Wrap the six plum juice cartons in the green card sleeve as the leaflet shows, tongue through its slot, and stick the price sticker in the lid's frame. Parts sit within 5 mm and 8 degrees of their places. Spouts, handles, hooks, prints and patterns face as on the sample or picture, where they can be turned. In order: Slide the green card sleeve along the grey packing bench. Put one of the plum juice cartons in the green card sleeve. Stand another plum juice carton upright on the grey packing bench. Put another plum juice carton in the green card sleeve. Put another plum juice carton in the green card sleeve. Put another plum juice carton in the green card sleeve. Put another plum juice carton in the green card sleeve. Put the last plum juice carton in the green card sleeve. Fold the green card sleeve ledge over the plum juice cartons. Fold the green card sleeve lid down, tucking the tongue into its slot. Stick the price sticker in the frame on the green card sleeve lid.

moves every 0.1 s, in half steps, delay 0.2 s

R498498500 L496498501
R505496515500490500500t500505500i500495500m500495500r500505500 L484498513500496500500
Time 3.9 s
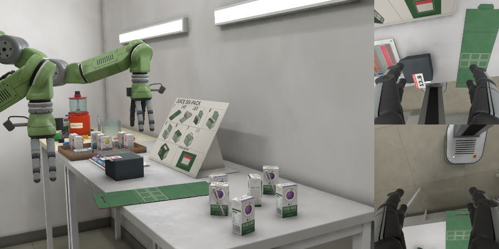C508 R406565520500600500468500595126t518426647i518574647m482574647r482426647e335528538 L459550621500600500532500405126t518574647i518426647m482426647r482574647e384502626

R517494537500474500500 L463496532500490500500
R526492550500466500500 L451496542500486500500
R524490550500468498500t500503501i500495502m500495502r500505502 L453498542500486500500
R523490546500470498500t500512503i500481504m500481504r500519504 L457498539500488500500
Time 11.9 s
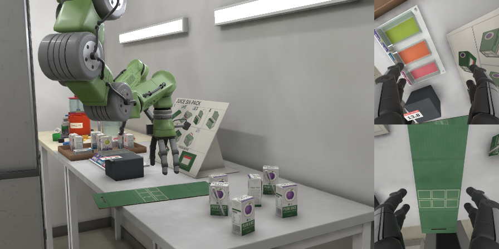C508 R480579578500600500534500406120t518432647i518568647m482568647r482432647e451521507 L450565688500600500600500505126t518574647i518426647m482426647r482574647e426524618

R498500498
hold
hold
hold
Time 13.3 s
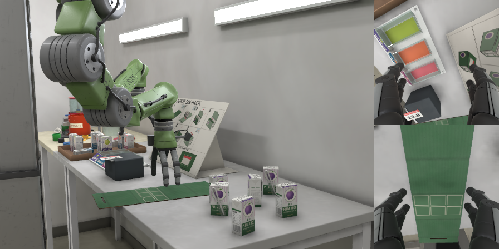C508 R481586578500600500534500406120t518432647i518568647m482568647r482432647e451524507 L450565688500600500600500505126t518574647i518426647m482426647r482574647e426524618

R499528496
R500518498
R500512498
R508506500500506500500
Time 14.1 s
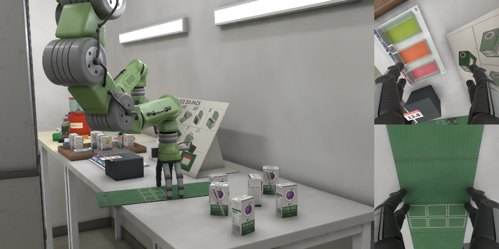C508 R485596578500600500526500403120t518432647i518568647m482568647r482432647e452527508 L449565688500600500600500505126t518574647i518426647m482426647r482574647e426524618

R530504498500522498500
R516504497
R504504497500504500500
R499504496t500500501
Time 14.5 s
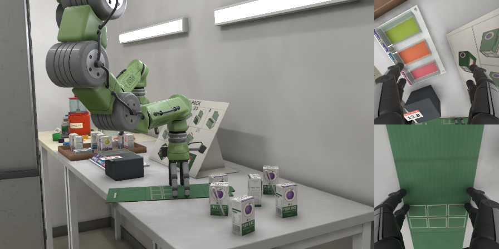C508 R492596579500600500509500400120t518432646i518568647m482568647r482432647e455527511 L450565688500600500600500505126t518574647i518426647m482426647r482574647e426524618

hold
R499502496 L503498493t500497500i500503500m500503500r500497500
R499490496m500499500 L515496475t500492500i500509500m500509500r500491500
R499470496t500503500i500497500m500497500r500503500e500500498 L531492449t500488500i500512500m500512500r500488500e499494465
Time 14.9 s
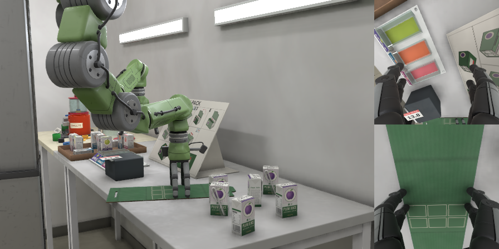C508 R492596579500600500509500400120t518432647i518568647m482568647r482432647e455527512 L450565688500600500600500505126t518574647i518426647m482426647r482574647e426524618

R500442498500506500500t500508500i500492500m500492500r500508500e500504500 L550488421t500489500i500511500m500511500r500489500e498488447
R499420496500516500500t500511500i500488500m500488500r500512500e501506504 L563488402500502500500t500492500i500511500m500511500r500489500e495488440
R503402493500530500500t500509500i500488500m500488500r500511500e503506504 L567488393t500494500i500511500m500511500r500489500e493488440
R514398489500544500500t500507500i500488500m500488500r500511500e505504507 L567486393t500495500i500511500m500511500r500489500e490486449
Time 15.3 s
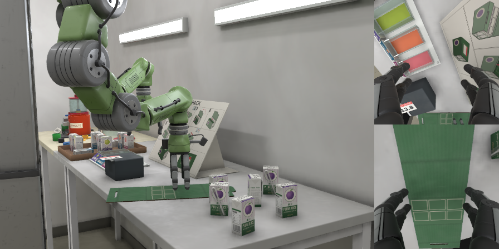C508 R492587579500600500505500400109t518438647i518563647m482563647r482437647e455527511 L458563676500600500600500505106t518561647i518439647m482439647r482561647e426523611

R541416478498558500500t500505500i500488500m500488500r500512500e511502512 L567488395t500495500i500511500m500511500r500489500e490486457
R568440462498566500500t500505500i500488500m500488500r500512500e514500511 L567488395498502498500t500493500i500511500m500511500r500489500e489484465
R592460450498572502500t500506500i500488500m500488500r500512500e518500507 L569490395t500492500i500511500m500511500r500489500e493488475
R603472442498576502500t500508500i500488500m500488500r500512500e523498506 L569490393t500491500i500512500m500512500r500488500e497492482
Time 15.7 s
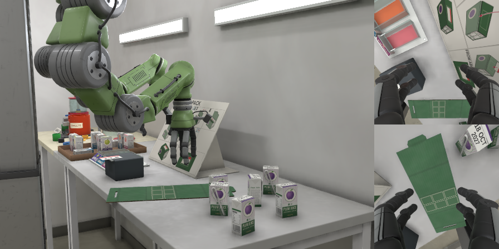C508 R496570576501600501477501403088t518446647i518550647m482550647r482449647e457528513 L471561657499600501600501504088t518555647i518451647m482451647r482549647e424520600

R606478439498576500500t500509500i500490500m500495500r500511500 L569492393t500491500i500510500m500510500r500490500e504494489
R606478439498576500500t500509500i500495500m500495500r500505500 L569494393t500491500i500505500m500505500r500495500
R606476439498576500500t500509500i500497500m500496500r500504500 L569498393500502498500t500492500i500503500m500503500r500497500
R602478438498576498500i500499500m500499500r500501500 L567500395t500500499i500502500m500502500r500498500
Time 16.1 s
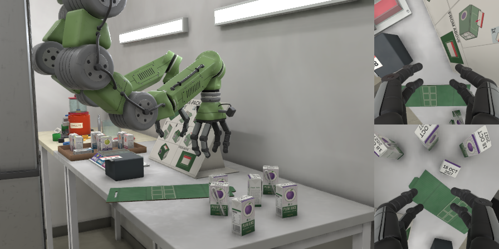C508 R520563564500600500425500434063t518456647i518535647m482537647r482465647e465527515 L487559632499600501600501503062t518543647i518465647m482465647r482535647e423518595

R595482431498576498500t500509498i500483497m500484497r500517497 L567502395498502498500t500494499i500513498m500513498r500487498
R583486423500576498500t500502500i500499500m500498500r500501500 L569502395t500498500i500501500m500501500r500499500e546494493
R569490415500576498500t500506499i500494499m500493499r500506499 L569504393t500495500
R557496405500576498500t500500501i500507501m500506501r500493501 L567506393t500497500
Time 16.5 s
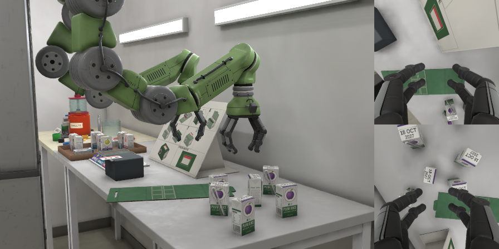C508 R539559552499600500403499477051t518464647i518531646m482533646r482469646e477524515 L500559613500600501600500502054t518539646i518469647m482469647r482531647e428520594

R543502394500574498500 L567510393498502498500i500497500m500497500r500503500
R533508388500574498500 L569512395
R526512383498576500500 L569512395
R524512379498576500500 L569514395
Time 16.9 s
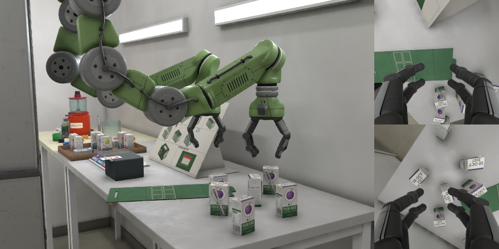C508 R553559529500600501408499539048t518467647i518531646m482532646r482469646e484524510 L516562588499600501600501501050t518533646i518467647m482467647r482533647e440519591

R522512382498576500500 L570516397
R522512382498576500500 L570514397500502498500
R522512380498576498500 L569514395
R520510384498572498500 L566514398
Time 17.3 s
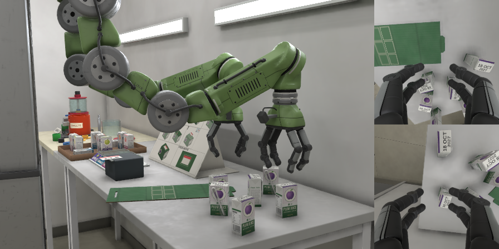C508 R558561507499600501438499578050t518467647i518532647m482533646r482468647e487526501 L529565569499600501600501501050t518533646i518467647m482467647r482533647e456518583

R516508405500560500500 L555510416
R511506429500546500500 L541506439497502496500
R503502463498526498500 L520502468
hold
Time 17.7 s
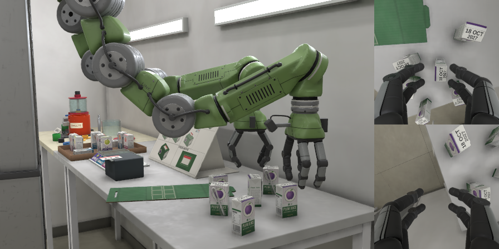C508 R564565481499600501489499599050t518467647i518532647m482533646r482468647e491527492 L544568546499600501600501500050t518533646i518467647m482467647r482533647e471512573

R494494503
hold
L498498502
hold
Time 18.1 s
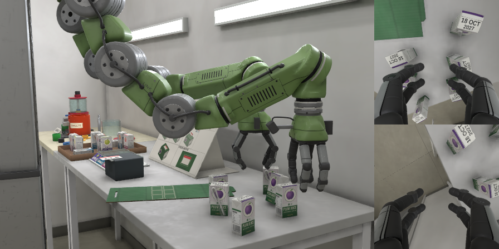C508 R564565478500600500497500600050t518467647i518532647m482533646r482468647e492528490 L546569543500600500600500499050t518533646i518467647m482467647r482533647e473510570

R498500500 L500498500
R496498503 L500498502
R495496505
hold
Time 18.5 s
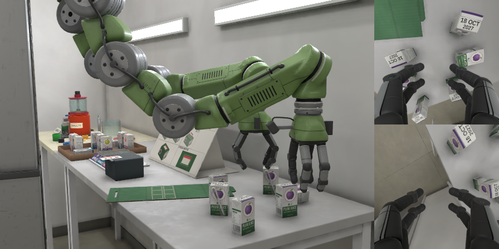C508 R564565478500600500496500600050t518467647i518532647m482533646r482468647e492528490 L546569543500600500600500499050t518533646i518467647m482467647r482533647e474510570

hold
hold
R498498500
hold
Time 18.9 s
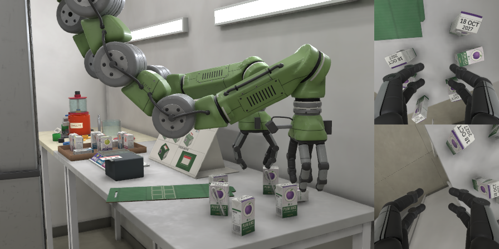C508 R564565478500600500496500600050t518467647i518532647m482533646r482468647e492528490 L546569544500600500600500499050t518533646i518467647m482467647r482533647e474510570

hold
L482494493500480500500
L466490482500456500500
L451488469500434500500
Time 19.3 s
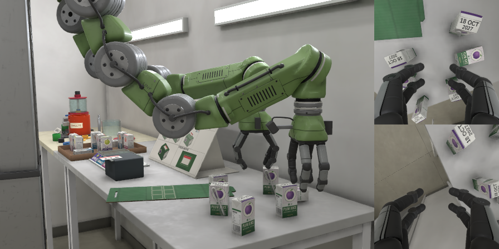C508 R564565478500600500496500600050t518467647i518532647m482533646r482468647e492528490 L546569543500600500600500500050t518533646i518467647m482467647r482533647e474510570

L441484460500420500500
L435490460500414500500
L435496460500412500500
L437506459500410502500
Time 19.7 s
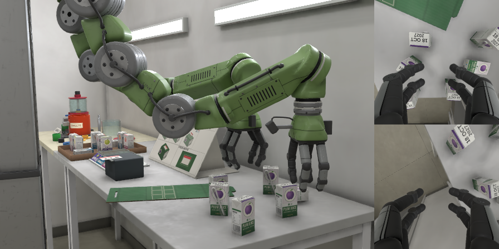C508 R564565478500600500496500600050t518467647i518532647m482533646r482468647e492528490 L536566536500600500587499549050t518533646i518467647m482467647r482533647e467515569

L439512461500414502500
L449512467500428500500
L461508475498446500500
L475506488498470502500
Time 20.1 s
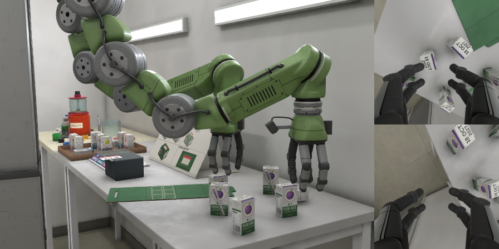C508 R564565478500600500496500600050t518467647i518532647m482533646r482468647e492528490 L525567529500600501548499588050t518533646i518467647m482467647r482533647e459520567

hold
L498498502500498500500
hold
hold
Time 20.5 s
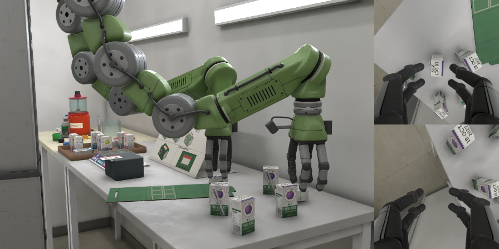C508 R564565478500600500496500600050t518467647i518532647m482533646r482468647e492528490 L520569525500600500524500597050t518533646i518467647m482467647r482533647e456523566

L498498500
hold
L496508501t500499500i500502500m500502500r500498500
L496526501t500495500i500508499m500508499r500492499
L496538503500502498500t500496500i500504500m500504500r500496500
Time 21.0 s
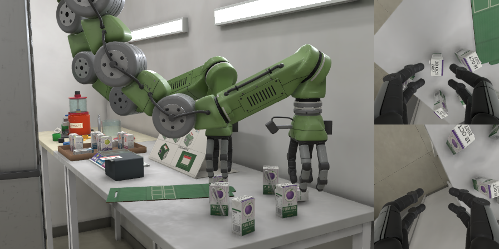C508 R564565478500600500496500600050t518467647i518532647m482533646r482468647e492528490 L520569525500600500523500597050t518533646i518467647m482467647r482533647e456523566

L496536503t500496500i500505499m500505499r500495499
L496532501t500499500i500501500m500501500r500499500
L496530501t500498500i500503500m500503500r500497500
L496524501t500495499i500507499m500507499r500493499
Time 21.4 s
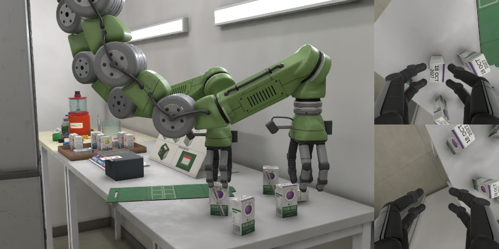C508 R564565478500600500496500600050t518467647i518532647m482533646r482468647e492528490 L520575525500600500524500597041t518529646i518472646m482472646r482528646e455525566

Lt500499500i500502500m500502500r500498500
L498502502i500498501m500498501r500502501
Li500497501m500496501r500504501
Li500499500m500504500r500501500
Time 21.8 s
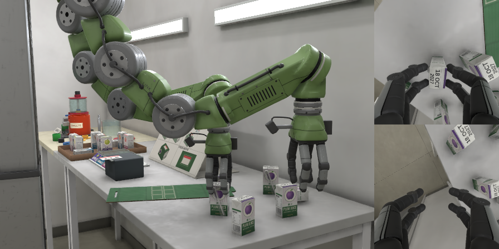C508 R564565478500600500496500600050t518467647i518532647m482533646r482468647e492528490 L520580525500600500524500597036t518526646i518475646m482477646r482525646e455526567

Lm500505500
hold
Li500501500m500501500r500499500
Lt500496499i500507499m500505498r500494499
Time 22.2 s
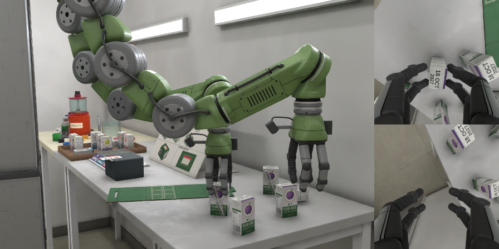C508 R564565478500600500496500600050t518467647i518532647m482533646r482468647e492528490 L520581525500600500524500597038t518527646i518473646m482477647r482527646e455526567

Lt500495499i500508498m500507498r500492498
Lt500494499
hold
Lm500506498
Lt500496499i500506499r500494499
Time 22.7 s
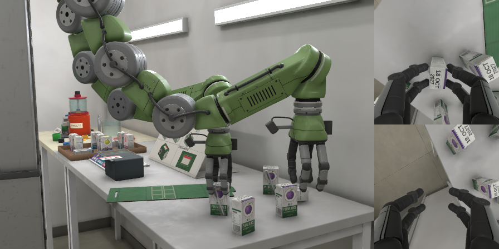C508 R564565478500600500496500600050t518467647i518532647m482533646r482468647e492528490 L520581525500600500524500597033t518526646i518476646m482479646r482524646e455526567

hold
hold
hold
L494496503
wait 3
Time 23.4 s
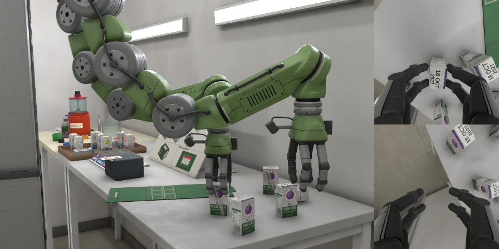C508 R564565478500600500496500600050t518467647i518532647m482533646r482468647e492528490 L519580525500600500524500597033t518525646i518476646m482479646r482524646e454526567

R520492488501520504500t500498500i500503500m500503500r500497500 L498490500
R544486473502538510500t500495500i500506500m500506500r500494500 L498476500500504500500
R557490467502544512500 L498448500500522500500
R551500470500542510500 L498422502500544500500
